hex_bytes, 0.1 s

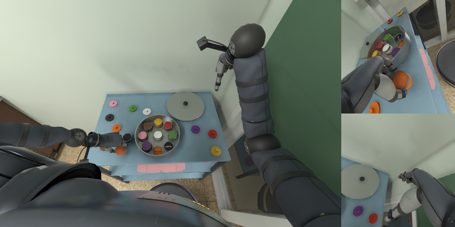R 194 347 417, 0 100 0, 27 0 96, 96, tips 15 -12 123, 21 106 124, 4 106 125, -13 107 122, -28 104 102. L -262 654 227, 1 100 1, -94 1 -33, 28, tips 15 -16 124, 15 -75 125, 7 -43 68, -10 -40 60, -21 -40 55. Base. Camera 720, 0 82 57, 100 0 0

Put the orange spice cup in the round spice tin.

80080080080080080000080080080080080080080080080080080080080080080080A7B47B8800800800DBE800800800800800800800800800800800800800800800800800800
